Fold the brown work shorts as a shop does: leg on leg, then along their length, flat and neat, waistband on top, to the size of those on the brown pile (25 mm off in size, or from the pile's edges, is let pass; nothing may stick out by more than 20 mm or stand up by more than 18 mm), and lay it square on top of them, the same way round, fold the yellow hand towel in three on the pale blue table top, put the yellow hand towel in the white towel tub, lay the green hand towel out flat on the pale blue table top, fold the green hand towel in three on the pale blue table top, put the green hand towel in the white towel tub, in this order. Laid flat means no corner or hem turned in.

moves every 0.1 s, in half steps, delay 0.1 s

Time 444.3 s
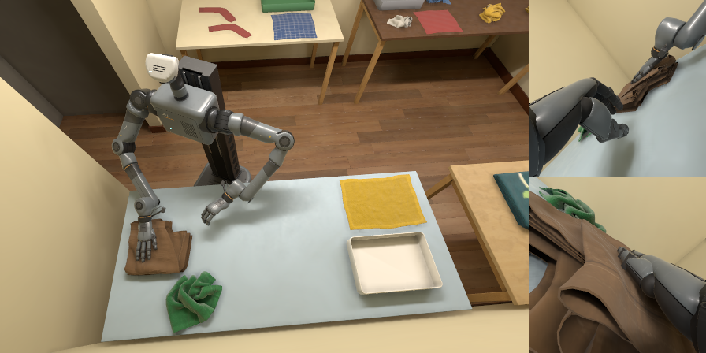C562 R352833327502592462505462408028t558603573i533643596m506653601r478644597e310780446 L426814357457579457556561556031t517477624i526429625m506429625r485429621e524745429

R458502503r500500499
R458502503t500500501
R460500503r500501500
R465500502t499501501
R475500502t498501500
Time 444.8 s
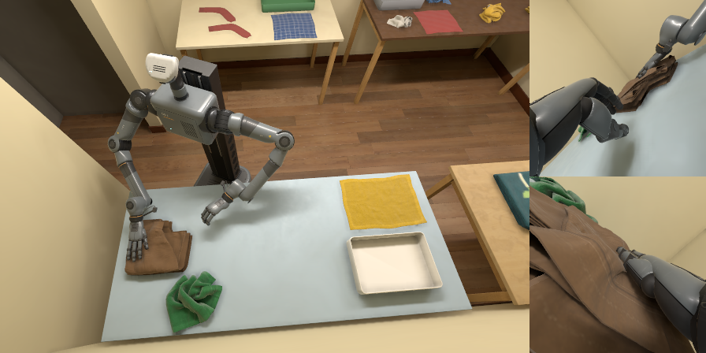C562 R341834328501593463504463407029t560603574i533643596m506653601r478645596e305778449 L426814357457579457556561556031t517477624i526429625m506429625r485429621e524745429

R485500503t499500500r500501499
R494500501t497501500
Rt499500500
Rt498501500
hold
hold
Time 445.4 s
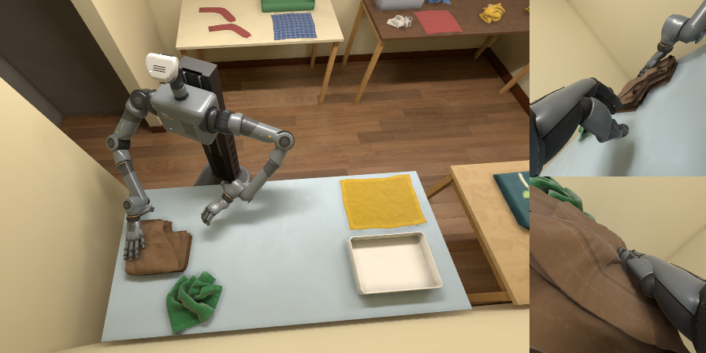C562 R339834328502593463504463407028t558603574i533643596m506653602r478646595e304778449 L426814357457579457556561556031t517477624i526429625m506429625r485429621e524745429

Rt499501500
Rt500500499
hold
hold
R500506500t496502500
R500512500
